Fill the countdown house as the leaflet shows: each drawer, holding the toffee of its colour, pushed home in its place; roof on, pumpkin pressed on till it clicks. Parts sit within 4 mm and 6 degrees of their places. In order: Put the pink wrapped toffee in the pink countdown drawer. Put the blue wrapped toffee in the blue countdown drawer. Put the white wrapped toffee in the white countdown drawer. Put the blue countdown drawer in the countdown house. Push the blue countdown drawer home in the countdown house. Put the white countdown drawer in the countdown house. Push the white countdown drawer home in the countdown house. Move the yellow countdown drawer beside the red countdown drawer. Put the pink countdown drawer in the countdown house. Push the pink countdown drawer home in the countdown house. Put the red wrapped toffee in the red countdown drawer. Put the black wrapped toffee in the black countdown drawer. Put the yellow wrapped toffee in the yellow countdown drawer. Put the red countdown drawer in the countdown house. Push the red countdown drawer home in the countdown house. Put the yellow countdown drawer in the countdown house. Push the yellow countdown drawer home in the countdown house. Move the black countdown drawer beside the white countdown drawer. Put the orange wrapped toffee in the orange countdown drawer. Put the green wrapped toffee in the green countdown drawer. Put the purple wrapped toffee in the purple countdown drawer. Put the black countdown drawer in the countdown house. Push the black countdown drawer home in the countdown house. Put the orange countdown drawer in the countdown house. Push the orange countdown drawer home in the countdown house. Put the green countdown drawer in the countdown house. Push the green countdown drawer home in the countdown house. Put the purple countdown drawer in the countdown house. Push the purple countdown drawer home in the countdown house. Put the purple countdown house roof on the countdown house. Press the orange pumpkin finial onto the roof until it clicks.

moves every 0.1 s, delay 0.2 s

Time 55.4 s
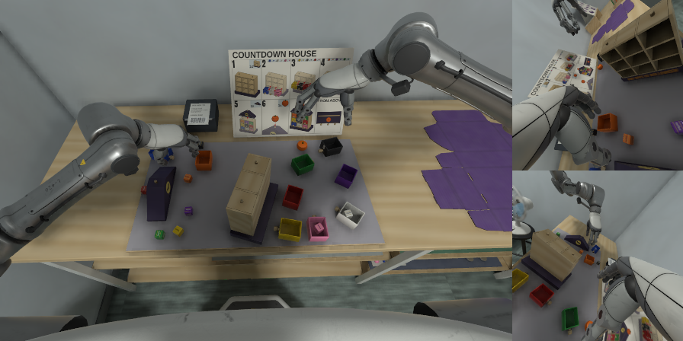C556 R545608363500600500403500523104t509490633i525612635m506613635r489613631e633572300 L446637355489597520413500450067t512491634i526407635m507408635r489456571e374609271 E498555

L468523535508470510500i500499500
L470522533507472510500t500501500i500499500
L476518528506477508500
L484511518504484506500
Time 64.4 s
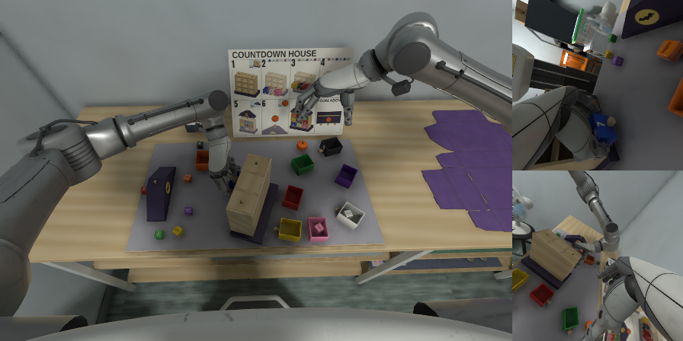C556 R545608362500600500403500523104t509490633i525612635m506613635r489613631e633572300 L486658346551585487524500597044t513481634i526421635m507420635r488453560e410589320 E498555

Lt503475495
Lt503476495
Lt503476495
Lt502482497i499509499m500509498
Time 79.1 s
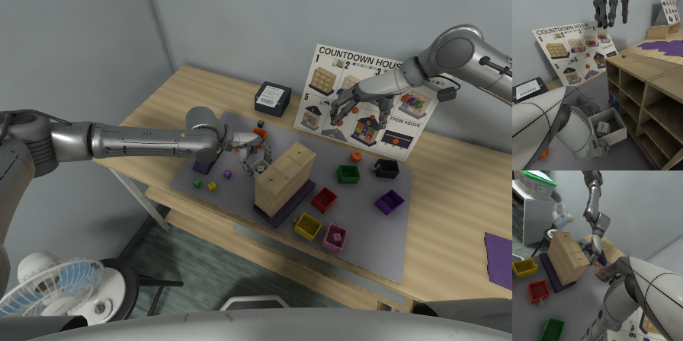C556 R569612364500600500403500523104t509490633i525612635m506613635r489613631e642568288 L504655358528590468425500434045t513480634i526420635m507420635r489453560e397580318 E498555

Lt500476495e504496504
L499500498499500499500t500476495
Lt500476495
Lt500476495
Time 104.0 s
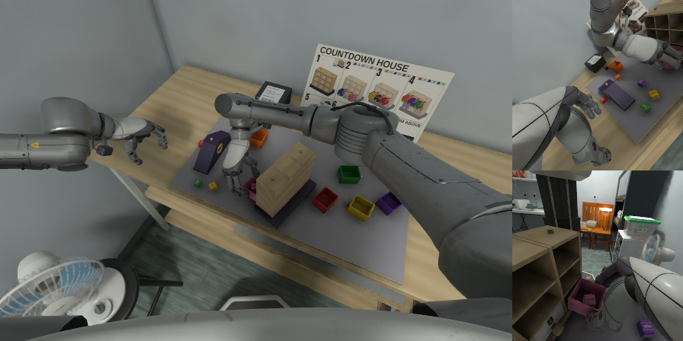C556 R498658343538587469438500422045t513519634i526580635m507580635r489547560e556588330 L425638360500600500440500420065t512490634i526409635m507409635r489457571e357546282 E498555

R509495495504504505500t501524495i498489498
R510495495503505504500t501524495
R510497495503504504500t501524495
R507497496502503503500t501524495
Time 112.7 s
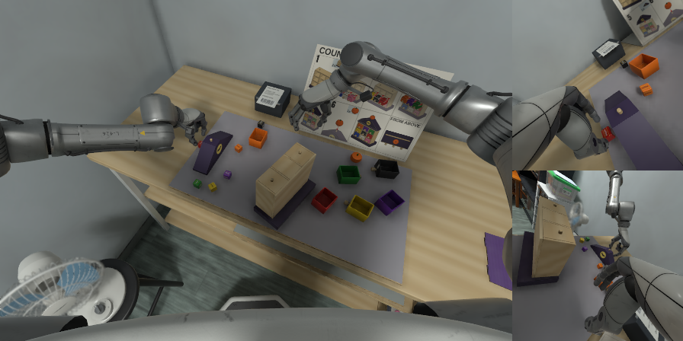C556 R544638388500600500400500494060t512513634i525589635m507589636r489543571e613575318 L452659393500600500460500408020t514475634i516424635m507453580r489456571e384575310 E498555

L500504499t501495500i500505500
L500501498t500496500i500505500
Li500505500
Lt500497500i500505500
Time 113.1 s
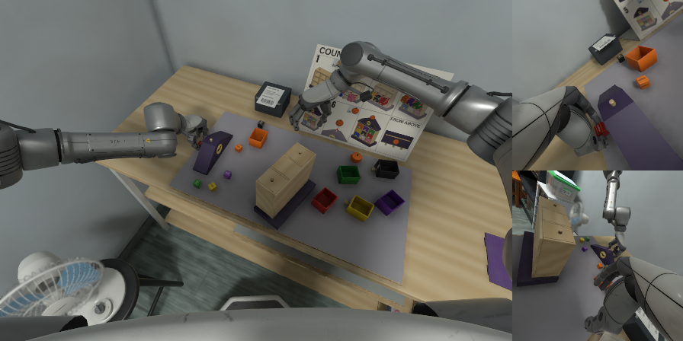C556 R544638388500600500400500494060t512513634i525589635m507589636r489543571e613575318 L452665393500600500460500409013t515470634i516429636m507453580r489456571e385579310 E498555

Lt500499500i500502500
Lt500495498i501506498m500500498r500500499
Lt501490497i502510496m500500496r500500497
Lt501488497i502511496
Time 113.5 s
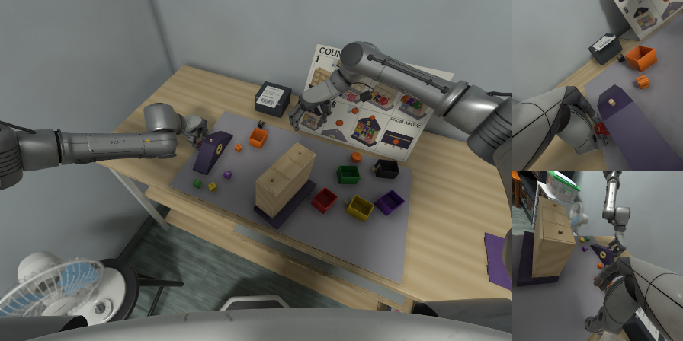C556 R544638388500600500400500494060t512513634i525589635m507589636r489543571e613575318 L452665393500600500460500408009t515468634i516432636m507453580r489456571e385579310 E498555

L500498499t501488497m500500497r500500497
L500493499t501488497m500500497r500500497e502493505
L500485499t501489497m500500497r500500497
L501472498500501500500t501489497m500500497r500500497
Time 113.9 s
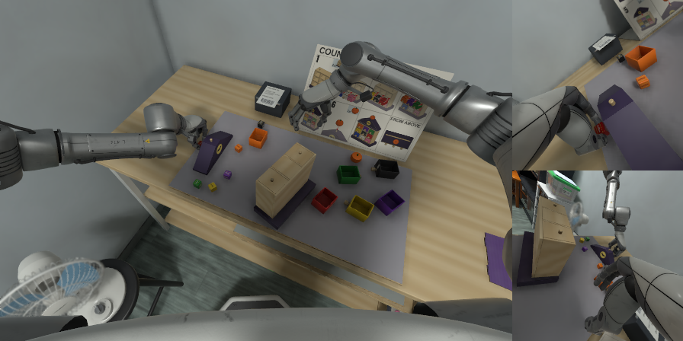C556 R544638388500600500400500494060t512513634i525589635m507589636r489543571e613575318 L452665393500600500460500408008t516467634i517434635m507452576r489456568e385579310 E498555

L504460497t501489497m500500497r500499497
L512453493500501500500
L520452487500502500500t501489497m500500497r500499497e499468508
L533460480499504500500e505475510
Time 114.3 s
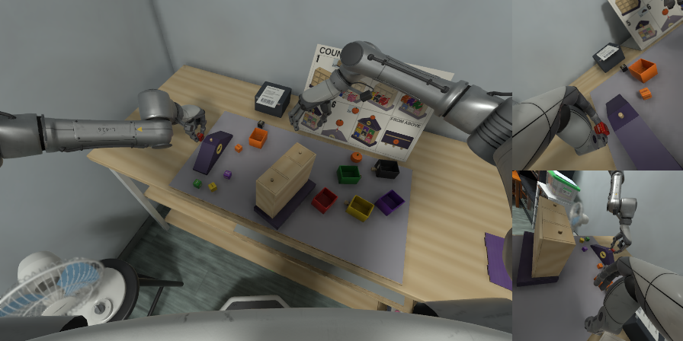C556 R544638388500600500400500494060t512513634i525589635m507589636r489543571e613575318 L453652392500600500459500409008t516467634i517434635m507452572r489456564e383571311 E498555

L543469475499505501500t501489497m500500497r500499498
L549475472499506501500
L551478471499506500500t501489497m500499498r500499499
L552480470499506500500e523496517
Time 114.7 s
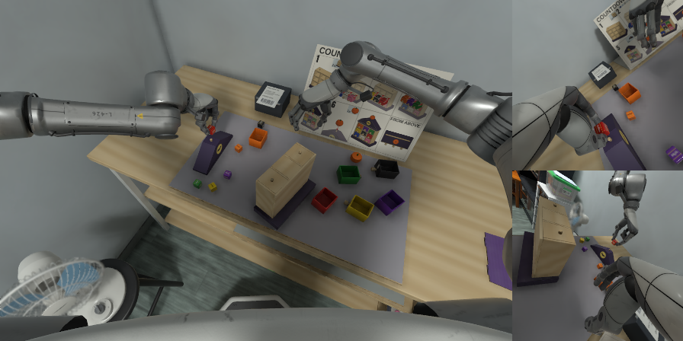C556 R544638388500600500400500494060t512513634i525589635m507589636r489543571e613575318 L468636383499600500454500411008t516467634i517434635m507452569r489455561e383561314 E498555

L551480470500506500500e525493518
L551480469500506500500
L551480469499505500500
L551479470499505500500
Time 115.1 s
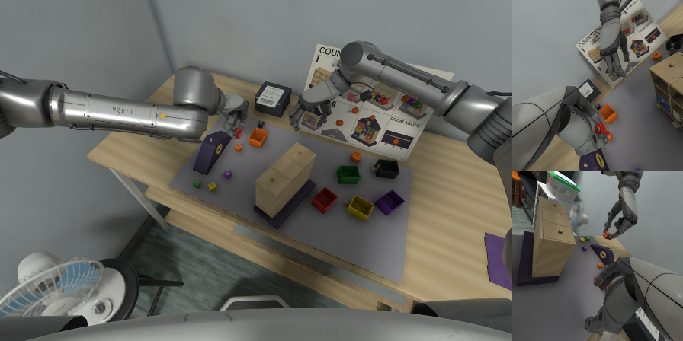C556 R544638388500600500400500494060t512513634i525589635m507589636r489543571e613575318 L491627370500600500446500416008t516467634i517434635m507451568r489454561e392559320 E498555

L550480470500506500500e539493518
L551481470500506500500e541492517
L551484469500506499500e544495515
L551490470500506499500
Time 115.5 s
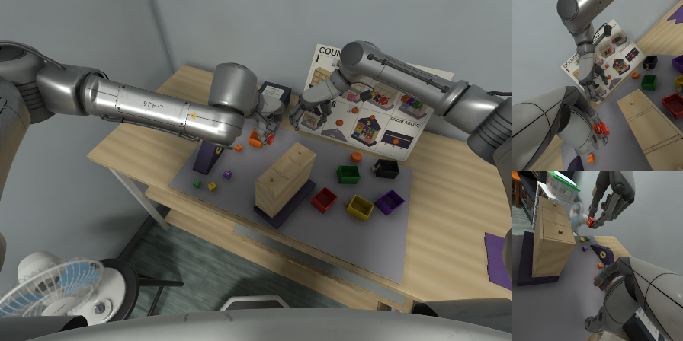C556 R544638388500600500400500494060t512513634i525589635m507589636r489543571e613575318 L511619359499600500440500420008t516467634i517434635m507451568r489454561e407557328 E498555

L551498470500506500500
L547512471500506500500
L541525474500505499500
L532539480500504499500e532530497
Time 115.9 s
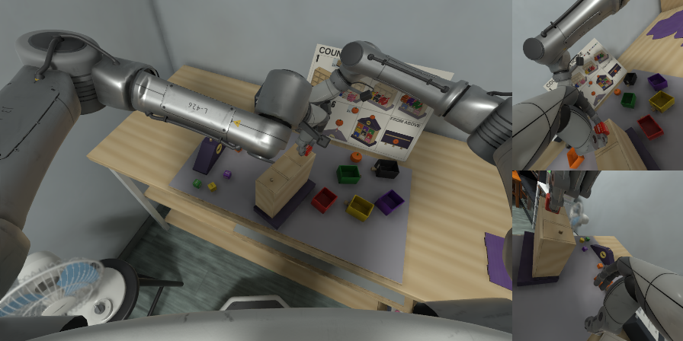C556 R544638388500600500400500494060t512513634i525589635m507589636r489543571e612575318 L536616344499600500432499426008t516467634i517434635m507451568r489454561e428556334 E498555

L524549484500503499500e526536493
L518553487500502499500e520540490
L514550490e516537489
L509538493501501499500
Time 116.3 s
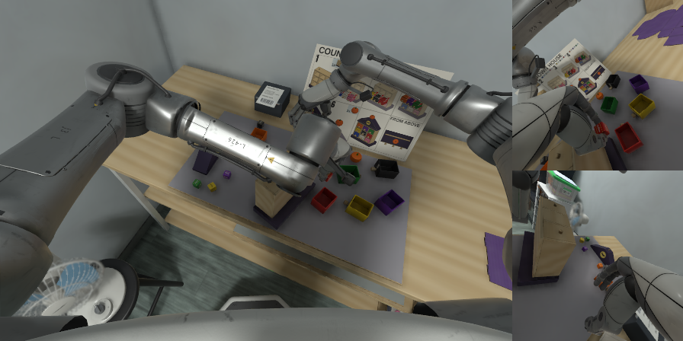C556 R544638388500600500400500494060t512513634i525589635m507589636r489543571e612575318 L550634336499600499428499430008t516467634i517434635m507451568r489454561e443569333 E498555

L504524496
L500512498
L499505498
hold
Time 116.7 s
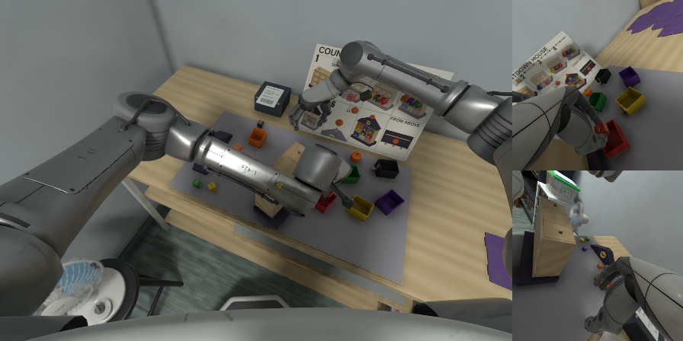C556 R544637388500600500400500494060t512513634i525589635m507589636r489543571e612575318 L554649334499600500428499431008t516467634i517434635m507451568r489454561e448581329 E498555

hold
hold
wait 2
L498499500
hold
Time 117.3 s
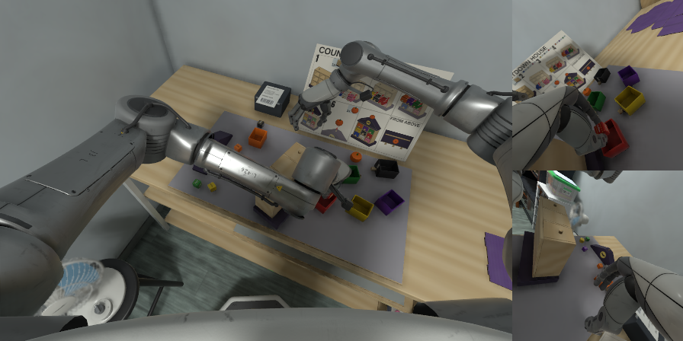C556 R544638388500600500400500494060t512513634i525589635m507589636r489543571e612575318 L554650334500600500428500431008t516467634i517434635m507451568r489454561e449582329 E498555

hold
hold
L498504499
L498509500
L498514501
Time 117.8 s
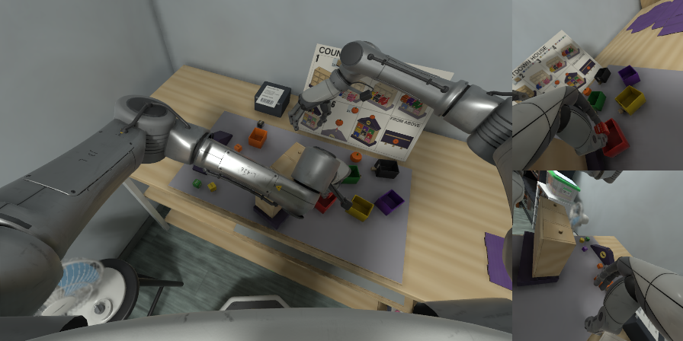C556 R544638388500600500400500494060t512513634i525589635m507589636r489543571e612575318 L554650334500600500428500431008t516467634i517434635m507451568r489454561e448582329 E498555

L498517501t502491498i501507498
L498513500t500497499i500502499
L498507500t500501500i500499500
L499503499
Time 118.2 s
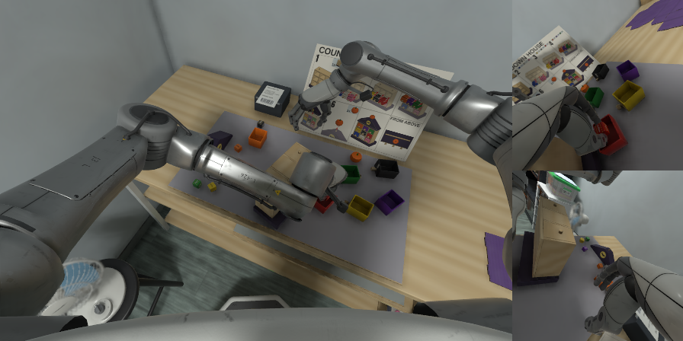C556 R544638388500600500400500494060t512513634i525589635m507589636r489543571e612575318 L553656335499600500428499431008t516467634i517434635m507451568r489454561e448586327 E498555

Lt500501500
Lt500501500i500499500
Lt500502500i500498500
Lt500502500
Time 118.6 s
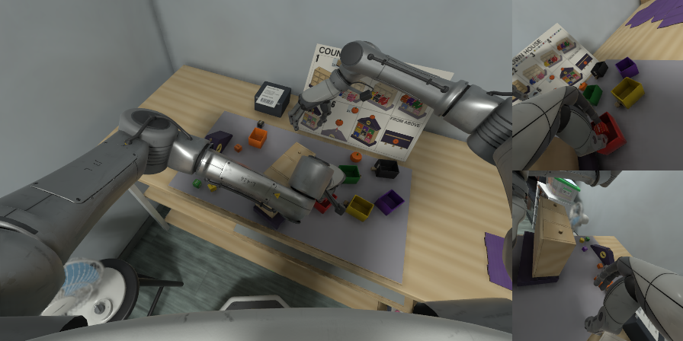C556 R544637388500600500400500494060t512513634i525589635m507589636r489543571e612575318 L553658335500600500428500431011t515468634i517432635m507451568r489454561e448588326 E498555

hold
hold
Rt500499500i500502500m500498499
Rt499494501i498508501m499484493
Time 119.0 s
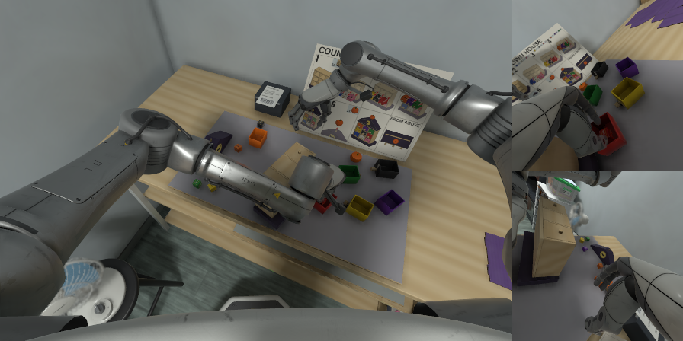C556 R544638388500600500400500494060t512513634i525589635m507589636r489543571e612575318 L553658335500600500428500431013t515470634i517430635m507451568r489454561e448588326 E498555

Rt498486501i495516501m498465474 Lt500501500
Rt497481499i493519499m499462455
Rt497483498i493514498m502476454
Ri495508498
Ri498503499m500499489 Lt500502500
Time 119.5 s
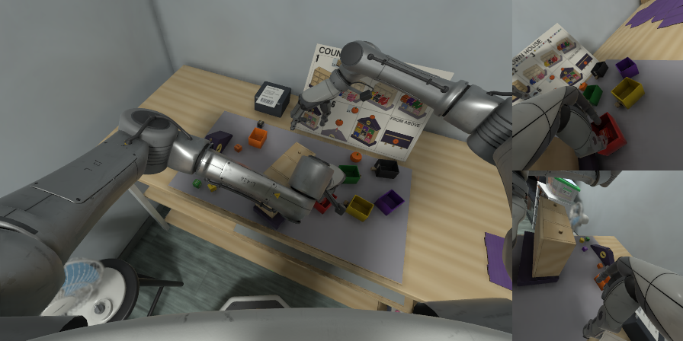C556 R544638388500600500400500494064t510500635i521605636m505555610r489543571e612575318 L553658335500600500428500431013t515470634i517430635m507451568r489454561e448588326 E498555

Rm500500497
Rt500502500i500499500
R498499500500501500500t501506501i500496501 L499496499t499504500i500497500
R495500502501502500500t502509501i500494501 L499490499e500491504
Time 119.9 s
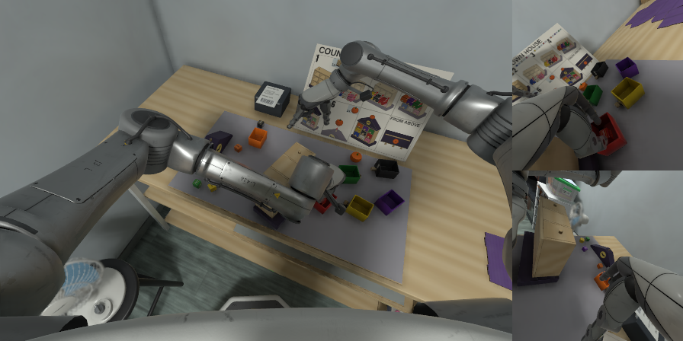C556 R544638388500600500400500494073t509490633i516611635m507547581r489543571e612575318 L553658335500600500428500431014t515471634i517430635m507451568r489454561e448588326 E498555

R491502504502503500500t502510501i500493500 L496479499t500502500i500497500m500501503r500501503e497484507
R487504507502505500500t502510500i500495499 L492468500t500499500m500502507r500501506e492478509
R485505510503507499500t502510500 L486457503i499499500m500502508r500501506e486471511
R483506511503507499500t502510500i500496499 L480451504i499499500m499501508r500501506e479465512
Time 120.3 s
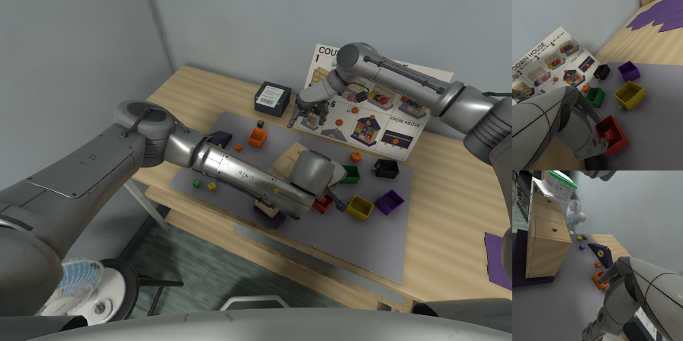C556 R541639390499600502400500498058t510500634i517601637m507547580r489543571e611576318 L552652335500600500428500431018t515474634i517427635m507452569r489455562e447584328 E498555

R482506511504507500500t502510500i500493500 L474449505499500500500m500500502r500501505e474462511
R483505511504507500500t502510500i500490500 L469450506m500500502e469462508
R483505510504507500500t502509500i500489500 L463457507m500500502e462464504
R483506511504508500500t502509500i500490500 L455468509e455469499
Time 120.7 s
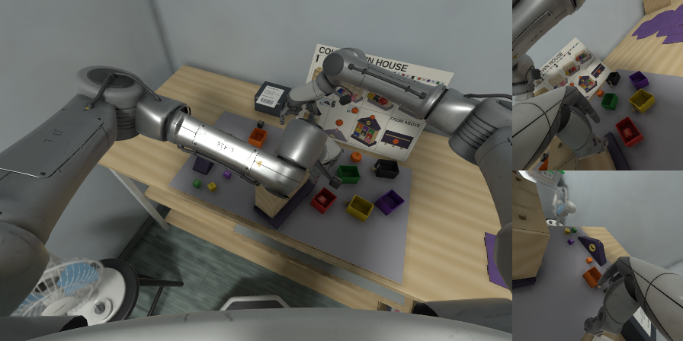C556 R534642396501600506400500509042t512512634i517594636m507547580r489543571e607578321 L543631337500600500428500431017t515473634i516426635m507454577r489456570e438570332 E498555

R482506511504508499500t501508500i499490500 L448482511
R482505512504508499500t500503500i499497500 L443494513m500499501
R482505512504507499500t500503499i501493499m500500499 L441503513m500499501
R483506511504507499500t499497500i500497500m500499500 L442510512e447496478
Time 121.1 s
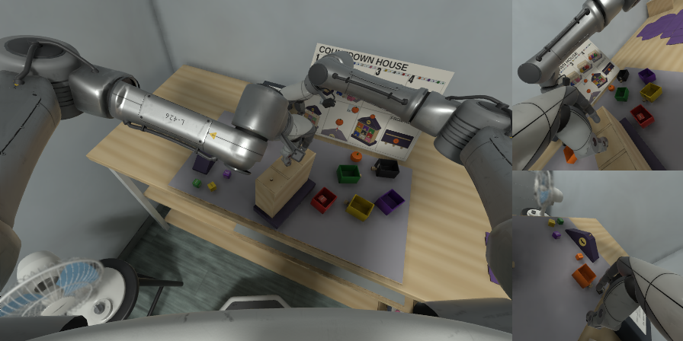C556 R527644401503599510402501520025t514523634i516581636m507547580r489543571e601580323 L523619342500600500428500431017t515473634i516426635m507454579r489456571e419557332 E498555

R483506511504508499500t500501500i500495500m500499500 L442513513e450496475
R483506511504508499500t500501500i500498500m500500501 L442515513e451495472
R483506511504507499500t501512498i501488497m500501498r500500498 L443516512
R483506511504507499500t500501500i500499500m500501500r501500500 L443515512
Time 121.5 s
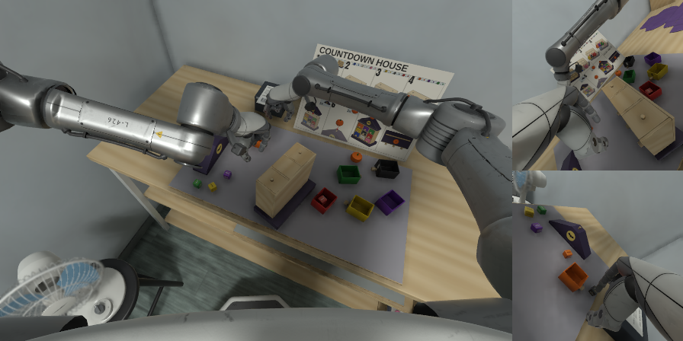C556 R520648407505599514405501531023t514523634i516577636m507546580r489543571e595583325 L498624348500600500428500431017t515473634i516426635m507453580r489456571e395556322 E498555

R484506512504508499500t500501500i500498500 L443515513
R483506511504508499500t499496501i499505501 L444515513
R484506510504507499500r500500501 L446515512e475488475
R485506510503506498500 L448514512
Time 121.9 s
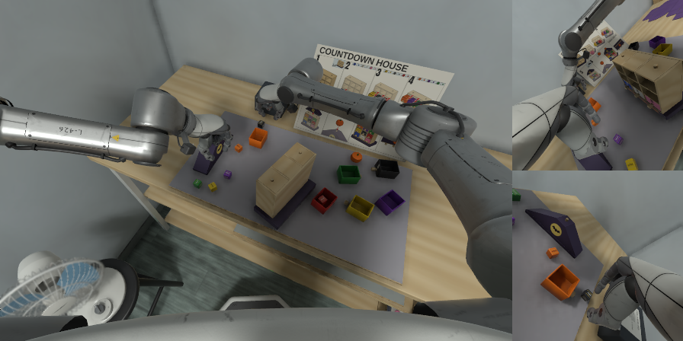C556 R513651413509598518409500542018t515527634i517573635m507547580r490543571e587586327 L473631355500600500428500431017t515473634i516426635m507453580r489456571e377555309 E498555

R489505508503505498500 L459510509
R493502505503504499500 L474506505
R498500502 L486503502
R499499500 L495501501
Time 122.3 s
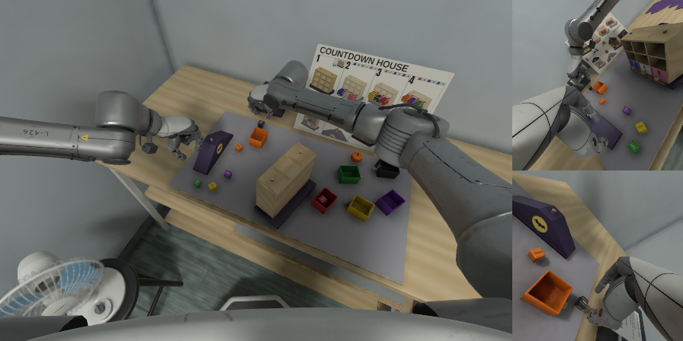C556 R508653418513597520413501549020t514525634i516575635m507547580r490543571e578588328 L453637359500600499428500431017t515473634i516426635m507453580r489456571e367550298 E498555

L499500500
R501499499
R501499499500501500500
hold
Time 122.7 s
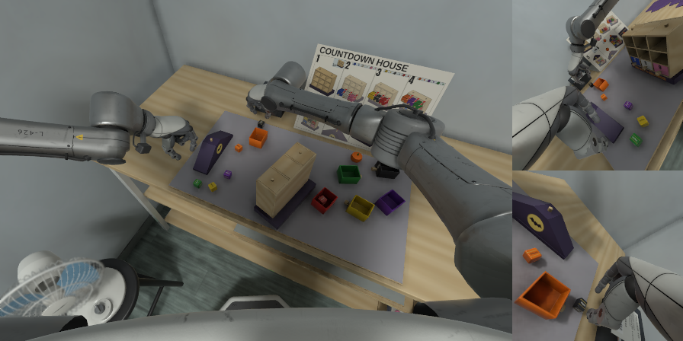C556 R506654418513597521414500550020t514525634i516575635m507547580r490543571e576589328 L450638360500600499428500431017t515473634i516426635m507453580r489456571e366549297 E498555

hold
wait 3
R502499498 L503499499
L504499498
R502499499
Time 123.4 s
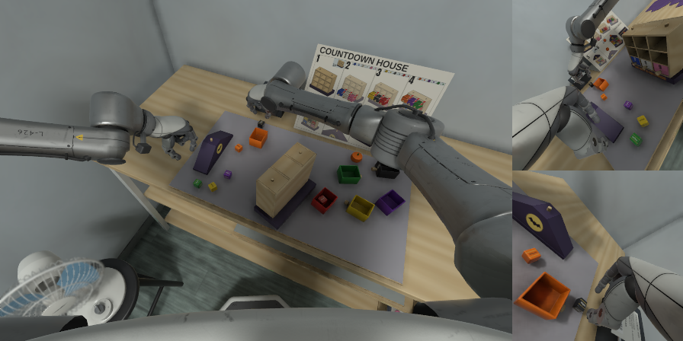C556 R506654418513597521414501551020t514525634i516575635m507547580r490543571e576589328 L450638360500600499428500431017t515473634i516426635m507453580r489456571e366549297 E498555

hold
hold
R501505498
R501512498
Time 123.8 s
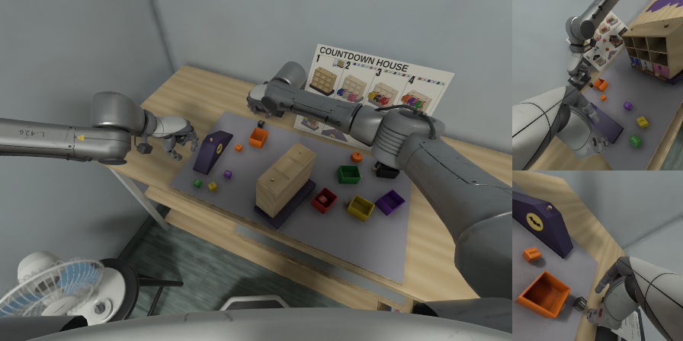C556 R507654418513597521414501551020t514525634i516575635m507547580r490543571e576589328 L450638360500600499428500431017t515473634i516426635m507453580r489456571e366549297 E498555

R501518498500501500500
R501522498t500502500i500499500
R501518498t501505500i500496500
R501510499
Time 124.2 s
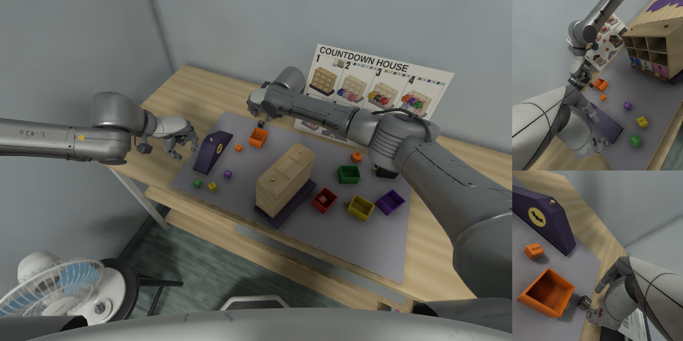C556 R507659418513597521414501551020t514525634i516575635m507547580r490543571e574591327 L450638360500600499428500431017t515473634i516426635m507453580r489456571e366549297 E498555

Rt501504500i500496500
R500500498t501504500i500496500
R501499498i500496500
Rt500503500i500496500
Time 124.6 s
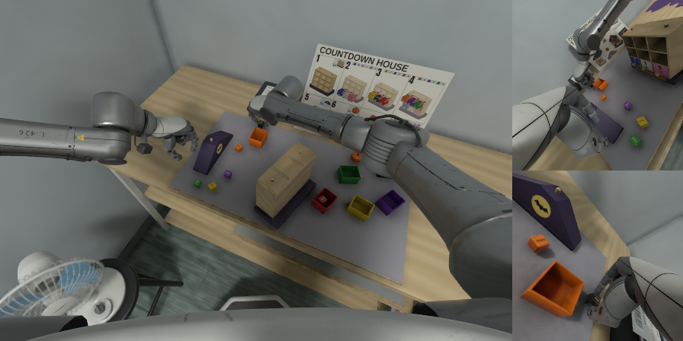C556 R507665418513597521414501552013t515530634i516572635m507547580r490543571e571594326 L450638360500600499428500431017t515473634i516426635m507453580r489456571e366549297 E498555

Rt500503500i500495500
Rt500502499i500497499
Rt500506498i501494498m500500498r500500498
Rt501511497i502490497m500500496r500500497
